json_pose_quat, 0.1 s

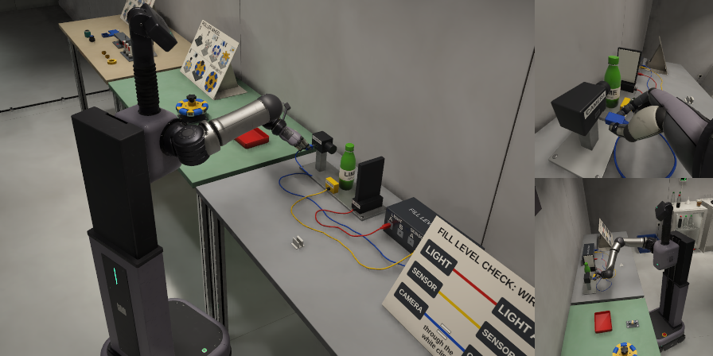R 597 -213 129, 60 -33 -73, -40 -91 8, 6, tips 13 26 105, 14 51 105, 6 38 52, -9 36 47. Base. Camera -929 -1279 1176, 65 54 -54, 64 -77 1
{"arm": {"position": [0.597, -0.213, 0.129], "rotation": [0.112, 0.913, -0.178, 0.351], "gripper": 0.006, "thumb": [0.013, 0.026, 0.105], "index": [0.014, 0.051, 0.105], "middle": [0.006, 0.038, 0.052], "ring": [-0.009, 0.036, 0.047]}, "base": [0.000, 0.000, 0.000]}

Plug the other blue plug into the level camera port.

{"arm": {"position": [0.604, -0.216, 0.129], "rotation": [0.113, 0.913, -0.177, 0.351], "gripper": 0.000, "thumb": [0.014, 0.035, 0.102], "index": [0.015, 0.043, 0.103]}}
